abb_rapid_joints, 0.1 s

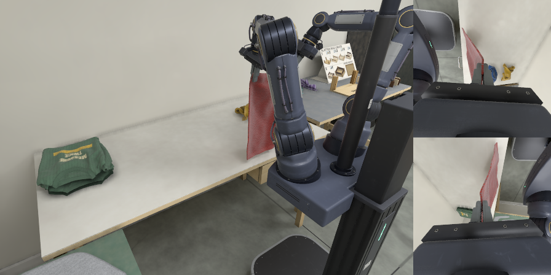R joints 3 -4 17 102 7 68 96, 384 -127 1251, 21 47 -86, -97 0 -24, 3. L joints -32 4 2 98 -21 75 127, 385 98 1244, 24 -9 -97, 97 0 24, 3. Torso joints 592. Base. Camera -430 847 1589, 74 -45 -50, -54 -84 -3
T_ROB_R: MoveAbsJ [2.7,-4.1,16.7,102.1,6.9,68.0,96.5], vmax, fine, tool0;
T_ROB_R: g_MoveTo 3.4;
T_ROB_L: MoveAbsJ [-32.4,4.0,2.5,98.4,-20.9,75.2,126.6], vmax, fine, tool0;
T_ROB_L: g_MoveTo 2.9;
Set_torso [591.6];
Set_base [0.0,0.0,0.0];

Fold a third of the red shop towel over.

T_ROB_R: MoveAbsJ [2.3,-3.0,17.3,102.7,6.5,67.1,97.9], vmax, fine, tool0;
T_ROB_R: g_MoveTo 0.0;
T_ROB_L: MoveAbsJ [-31.1,3.6,1.5,100.2,-20.5,73.8,125.4], vmax, fine, tool0;
T_ROB_L: g_MoveTo 0.0;
